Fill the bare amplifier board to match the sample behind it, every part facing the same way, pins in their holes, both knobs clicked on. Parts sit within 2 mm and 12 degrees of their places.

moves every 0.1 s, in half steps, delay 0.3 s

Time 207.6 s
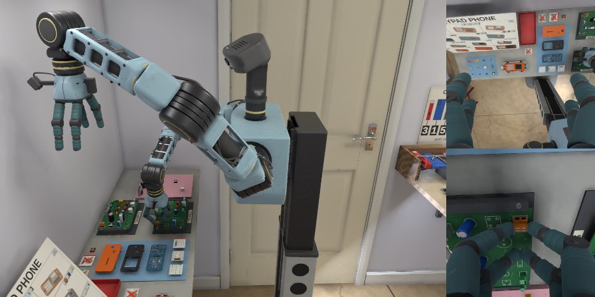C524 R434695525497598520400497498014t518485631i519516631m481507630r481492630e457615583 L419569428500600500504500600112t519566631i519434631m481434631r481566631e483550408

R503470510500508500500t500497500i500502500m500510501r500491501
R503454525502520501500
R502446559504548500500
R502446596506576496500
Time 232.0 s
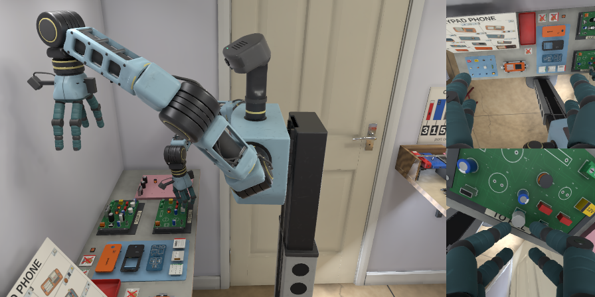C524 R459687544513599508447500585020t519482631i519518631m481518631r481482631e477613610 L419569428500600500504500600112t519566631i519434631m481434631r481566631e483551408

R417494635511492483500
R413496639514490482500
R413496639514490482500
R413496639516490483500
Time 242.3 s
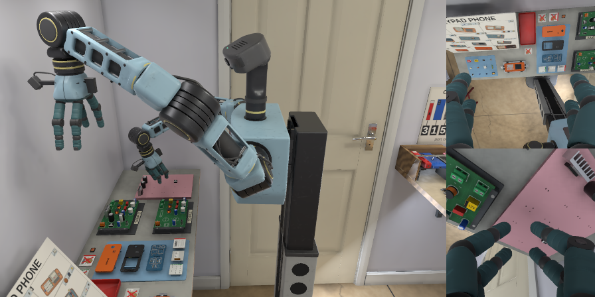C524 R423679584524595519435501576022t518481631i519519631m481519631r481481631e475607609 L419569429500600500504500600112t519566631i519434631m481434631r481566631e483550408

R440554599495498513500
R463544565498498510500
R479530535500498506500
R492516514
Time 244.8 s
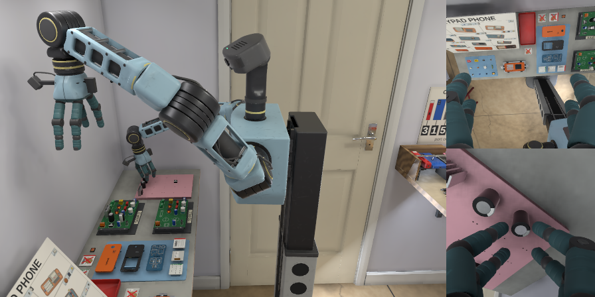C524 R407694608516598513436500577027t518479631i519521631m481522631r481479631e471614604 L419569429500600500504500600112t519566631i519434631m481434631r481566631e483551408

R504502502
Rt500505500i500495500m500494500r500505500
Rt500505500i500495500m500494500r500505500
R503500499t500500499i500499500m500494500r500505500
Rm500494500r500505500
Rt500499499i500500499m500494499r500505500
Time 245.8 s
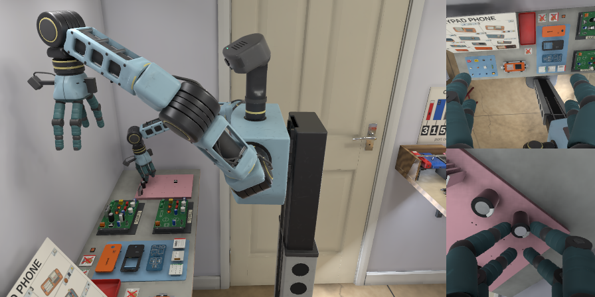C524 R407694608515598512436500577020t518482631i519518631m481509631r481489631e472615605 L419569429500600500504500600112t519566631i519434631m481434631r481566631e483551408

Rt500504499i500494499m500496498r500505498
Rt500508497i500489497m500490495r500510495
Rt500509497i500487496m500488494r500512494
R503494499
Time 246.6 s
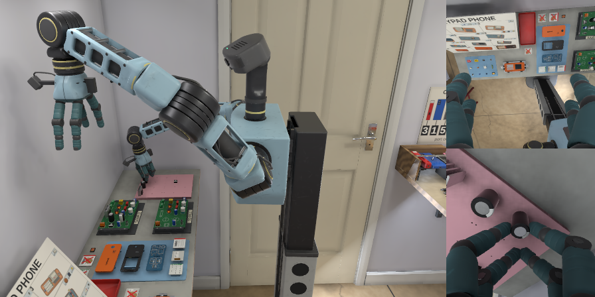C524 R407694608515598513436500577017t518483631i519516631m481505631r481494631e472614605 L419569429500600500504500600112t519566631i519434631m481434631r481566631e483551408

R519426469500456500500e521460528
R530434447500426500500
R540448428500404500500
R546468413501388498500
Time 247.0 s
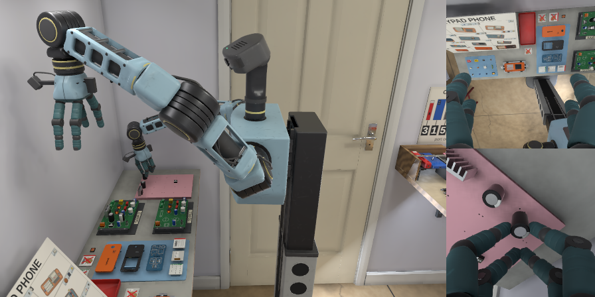C524 R408686607513598514429500571017t518483631i519516631m481505631r481494631e474611608 L419569429500600500504500600112t519566631i519434631m481434631r481566631e483551408

R550482404501382498500
R550494397501380498500e522492515
R551498396499378497500e520492515
R551500391499378497500e513490510
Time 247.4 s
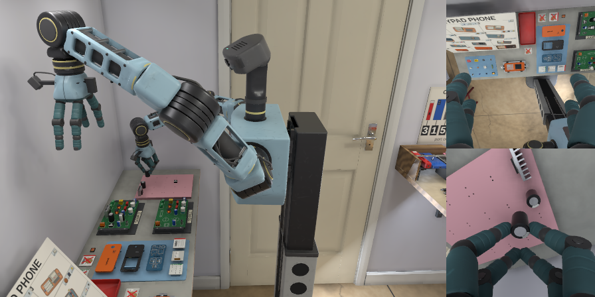C524 R414679595504598519403499524017t518483631i519516631m481505631r481494631e480606613 L419569429500600500504500600112t519566631i519434631m481434631r481566631e483551408

R552500389499378497500
R552498387498378499500
R556500384498378499500
R556500383500378500500
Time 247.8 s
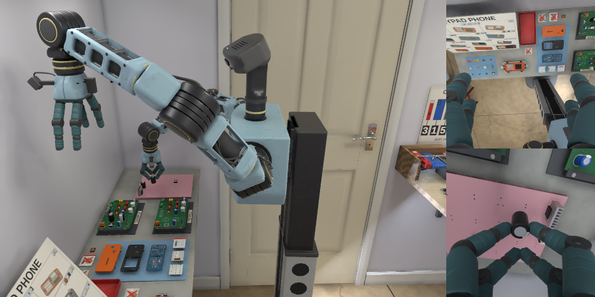C524 R422679577490598518411500454017t518483631i519516631m481505631r481494631e483605615 L419569429500600500504500600112t519566631i519434631m481434631r481566631e483551408

R559500382500378500500
R560500380500378500500e476498484
R562500380499378497500e470494479
R564498379498378499500
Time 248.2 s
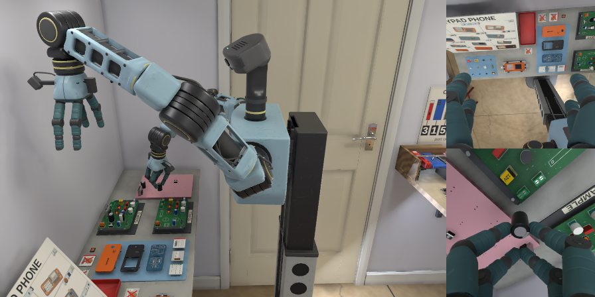C524 R429679561482598510450500413017t518483631i519516631m481505631r481494631e483606615 L419569429500600500504500600112t519566631i519434631m481434631r481566631e483551408

R567500383498380499500
R566502386500384500500
R564510396500390500500
R550524421500414500500
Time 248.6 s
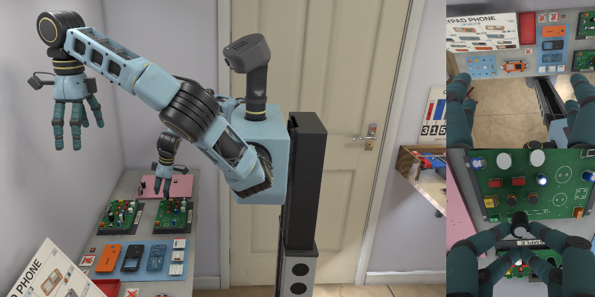C524 R438679542480598498513500401017t518483631i519516631m481505631r481494631e478605611 L419569428500600500504500600112t519566631i519434631m481434631r481566631e483551408

R535538447498440499500
R519548473
R511550489498484499500e490518487
R505540498
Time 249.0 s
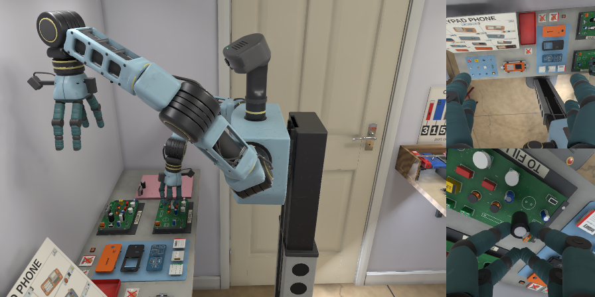C524 R446682528484598489559501420017t518483631i519516631m481505631r481494631e472607606 L419569428500600500504500600112t519566631i519434631m481434631r481566631e483551408

R504528500
hold
Ri500487495
R502502501
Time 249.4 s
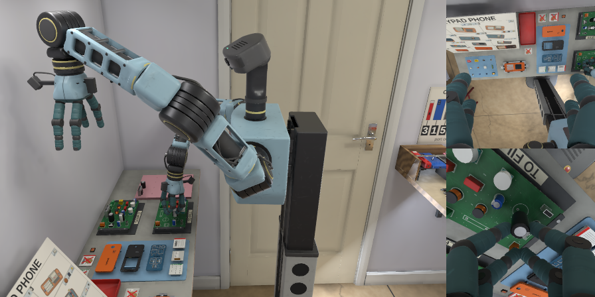C524 R447689527485598487565500424017t518483631i519516631m481505631r481494631e470609604 L419569428500600500504500600112t519566631i519434631m481434631r481566631e483551408

hold
hold
hold
hold
hold
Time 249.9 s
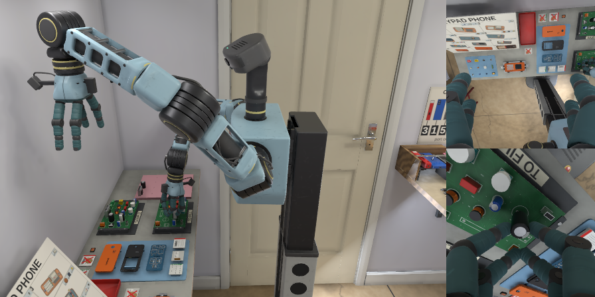C524 R447690527485598487565500424017t518483631i519516631m481505631r481494631e470610604 L419569428500600500504500600112t519566631i519434631m481434631r481566631e483551408

hold
R501500503
R501502503498500499500
R503504503
R504504502497500497500
R504504502
R502504501
R502504501
R502504501
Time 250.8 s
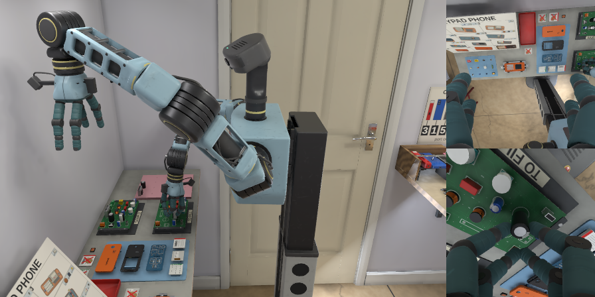C524 R447690527486598486565498424017t518483631i519516631m481505631r481494631e471610605 L419569428500600500504500600112t519566631i519434631m481434631r481566631e483551408

R502506501
R502506501
R503506499
R502500501
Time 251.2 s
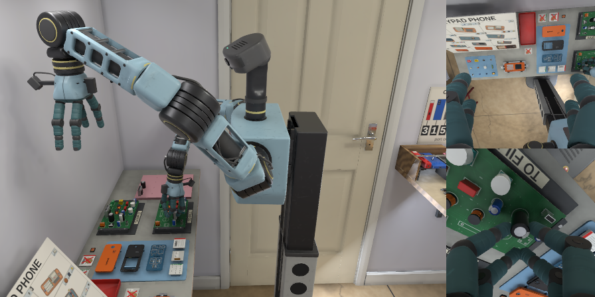C524 R447691527487598486565498424017t518483631i519516631m481505631r481494631e471611605 L419569428500600500504500600112t519566631i519434631m481434631r481566631e483551408

R502498501
hold
hold
hold
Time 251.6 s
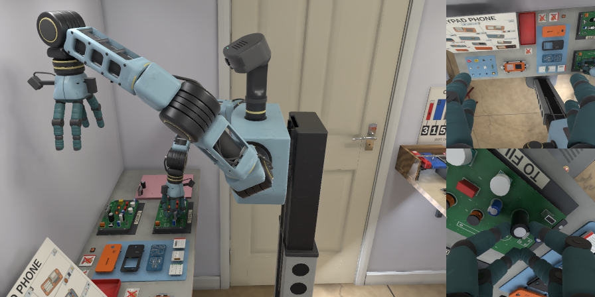C524 R447691527487598486565498424016t518483631i519516631m481505631r481494631e471611605 L419569428500600500504500600112t519566631i519434631m481434631r481566631e483551408

hold
Rm500488494
R503500499499500502500t500510497i500483493m500485492r500515492
R503498499501500503500m500484492
hold
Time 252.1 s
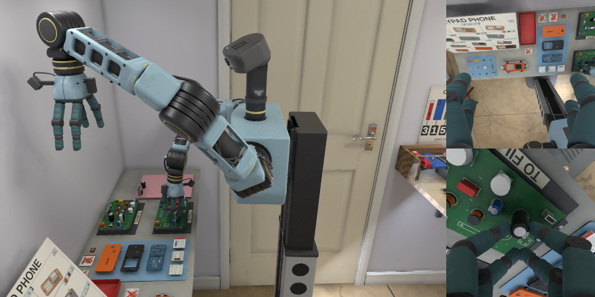C524 R447691527487598486565498424017t518483631i519516631m481505631r481494631e471611605 L419569428500600500504500600112t519566631i519434631m481434631r481566631e483551408

R503500499r500515492
R503500499499500502500
R503502499
R502502501
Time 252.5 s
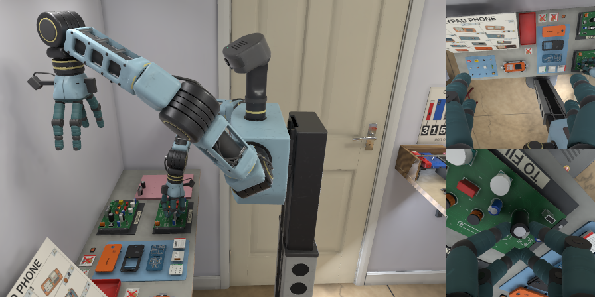C524 R447691527486598486565499424016t518483631i519515630m481505631r481494631e471611604 L419569428500600500504500600112t519566631i519434631m481434631r481566631e483551408

R502504501
R502506501
R502506501
hold
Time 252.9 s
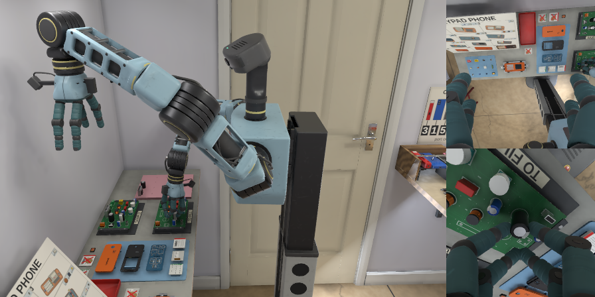C524 R447692527485598486565499424016t518483631i519515630m481505631r481494631e471611605 L419569428500600500504500600112t519566631i519434631m481434631r481566631e483551408

hold
hold
Rt500507498i500489496m500490495r500510495
Rt500502500i500497499m500498499r500502499
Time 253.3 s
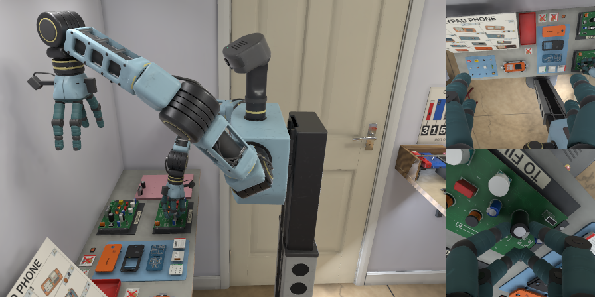C524 R447692527485598486565499424017t518483631i519516631m481505631r481493631e471611604 L419569428500600500504500600112t519566631i519434631m481434631r481566631e483551408

R502498501t500498500i500502500m500502500r500498500
Rt500496500i500504500m500504500r500497500
R502494501t500493500i500506500m500509500r500492500
R502488501t500493500i500508500m500514500r500487500
R502472501t500498500i500503500m500513500
R502458505500502500500t500502500i500500501
R498452527499508502500i500498500
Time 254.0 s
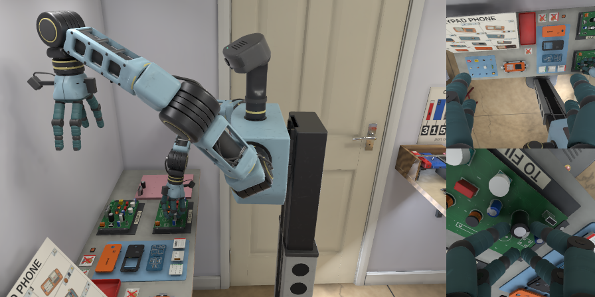C524 R447692527485598486565499424027t518478631i519520631m481511631r481488631e471611605 L419569428500600500504500600112t519566631i519434631m481434631r481566631e483551408

R494458556499514502500
R489470597498524504500
R483484631498532506500
R480492656497538507500
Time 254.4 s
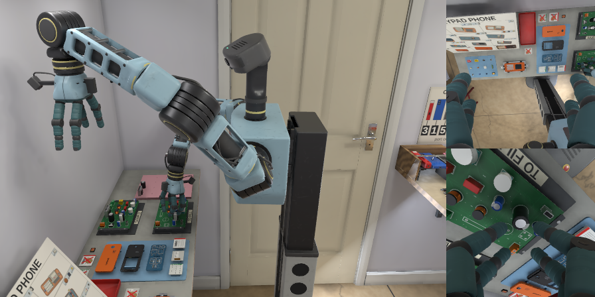C524 R447686529484598486563499423028t518478631i519522631m481521631r481479631e474608608 L419569428500600500504500600112t519566631i519434631m481434631r481566631e483551408

R480496667497540507500
R480498671496540509500
R480500671499540508500
R480504671499540508500
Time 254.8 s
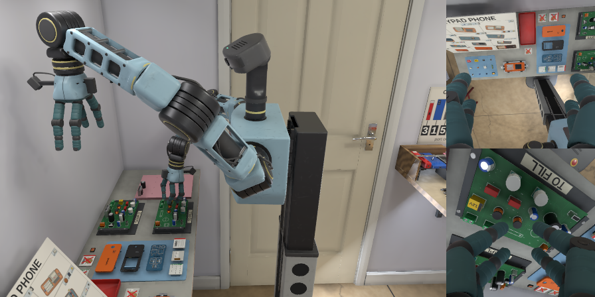C524 R444683548479597487550499413027t518478631i519522631m481522631r481479631e493606620 L419569429500600500504500600112t519566631i519434631m481434631r481566631e483551408

R480510671501542509500
R480526671501542509500
R482540666501540509500
R484550645501536509500
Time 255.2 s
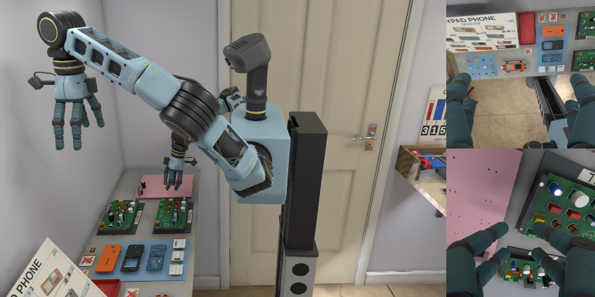C524 R440684574473596490531499405027t518478631i519522631m481522631r481479631e513605626 L419569429500600500504500600112t519566631i519434631m481434631r481566631e483551408

R489550617501530507500
R493540575502520505500
R498528542
hold
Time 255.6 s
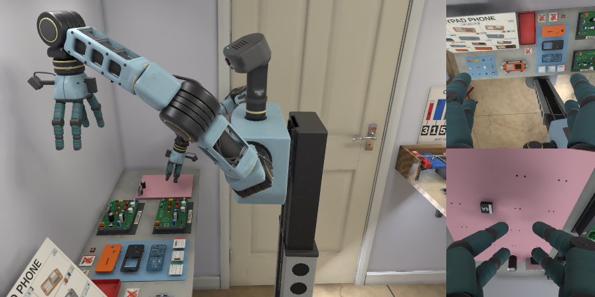C524 R437691601467594496509499400027t518478631i519522631m481522631r481479631e520605626 L419569429500600500504500600112t519566631i519434631m481434631r481566631e483551408

hold
hold
hold
hold
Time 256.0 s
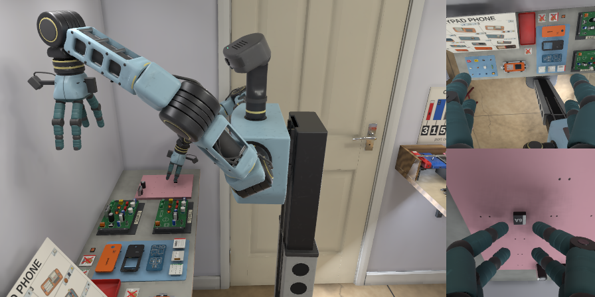C524 R436694607466594498504500400027t518478631i519522631m481522631r481479631e520605626 L419569429500600500504500600112t519566631i519434631m481434631r481566631e483551408

hold
R500498496
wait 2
R502498496500502500500
hold
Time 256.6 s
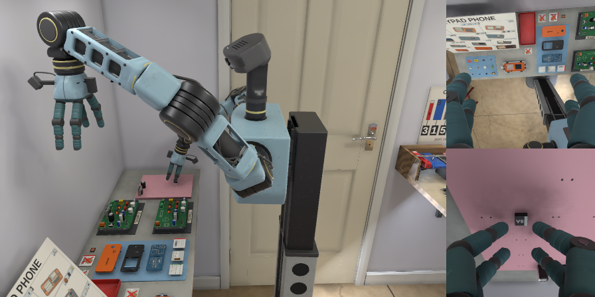C524 R436694607466594499504500400027t518478631i519522631m481522631r481479631e520606626 L419569429500600500504500600112t519566631i519434631m481434631r481566631e483551408

hold
hold
hold
R502500501t500505500i500495500m500495500r500505500
